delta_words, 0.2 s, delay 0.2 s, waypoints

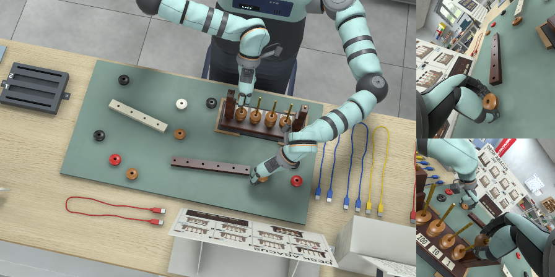R 156 1568 818, 0 100 0, -21 0 -98, 25, tips 13 19 104, 18 56 105, 3 58 105. L 214 1707 628, 0 100 0, 89 0 46, 33, tips 13 -16 105, 18 -62 106, 4 -61 106. Base. Camera 2583, 3 92 40, 100 -3 0

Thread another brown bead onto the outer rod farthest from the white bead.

R right 1 down 34 near 1 tipaway 0 close 14t502516496i499492498m500493498 L up 1 near 1 close 19t500496500i500506500m500506500 B500500500
